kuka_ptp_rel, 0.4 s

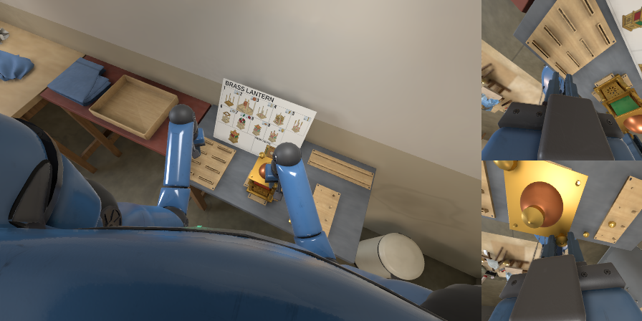R joints -30 2 107 0 -109 16, 396 -35 192, 0 0 -100, 24 -97 0, 24. L joints 13 4 104 0 -108 12, 450 298 189, 0 0 -100, 42 -91 0, 13. Torso joints 823. Base. Camera 91 16 948, 43 12 -89, 26 -97 0

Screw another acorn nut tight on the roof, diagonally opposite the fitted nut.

R: PTP_REL {A1 -0.22, A2 -0.11, A3 0.11, A4 -0.15, A5 0.22, A6 47.84}
R: GRIP(19.3)
